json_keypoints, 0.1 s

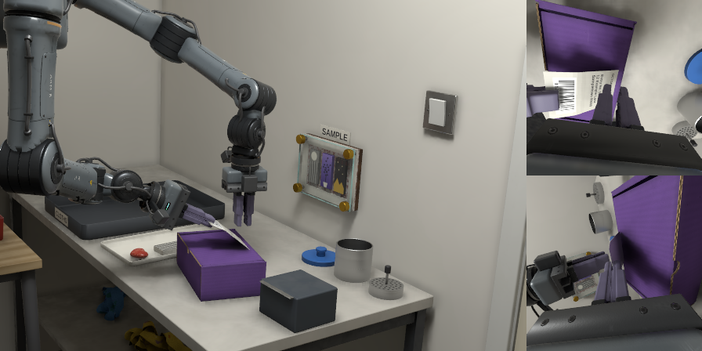R 389 -12 145, 90 6 -42, -42 -3 -91, 0. L 475 7 137, 0 0 -100, 100 7 0, 13. Base. Camera 69 -1558 654, 27 93 -25, 96 -26 5
{"right": {"points": [280.3, -19.5, 196.2, 393.0, -11.7, 154.5, 384.4, -12.3, 136.0]}, "left": {"points": [475.2, 6.9, 257.1, 491.5, 8.1, 137.1, 459.0, 5.8, 137.1]}, "base": [0.0, 0.0, 0.000]}

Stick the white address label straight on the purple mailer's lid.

{"right": {"points": [270.8, -19.9, 177.6, 383.4, -12.0, 135.8, 374.9, -12.6, 117.6]}, "left": {"points": [464.1, -3.2, 233.9, 480.5, -2.2, 113.9, 448.0, -4.4, 113.9]}, "base": [0.0, -0.1, 0.000]}
